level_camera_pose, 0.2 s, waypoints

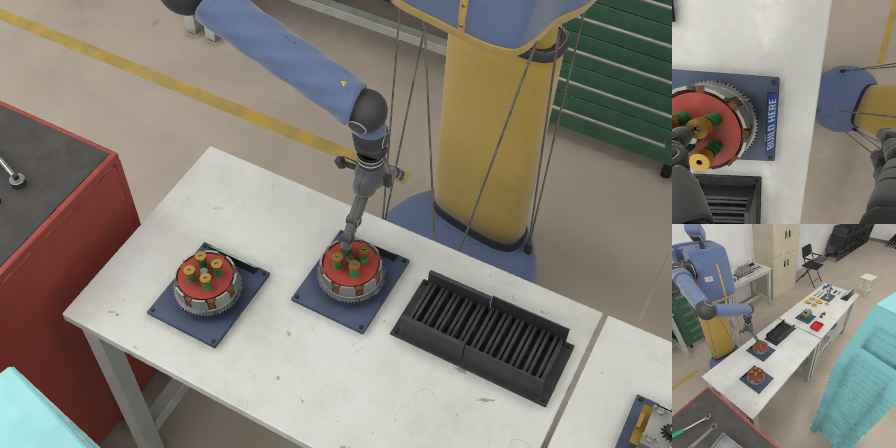R 34 1640 1317, 1 100 2, 49 -2 87, 152, tips 0 -118 157, 15 119 160, -15 119 160. Base. Camera 1749, -2 79 62, 100 3 0
R509910579501600502549498587152t500500500i500500500m500500500 B500500500

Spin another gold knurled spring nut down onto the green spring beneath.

R506911584503600505550494586152t500505504m500499500 B501500500
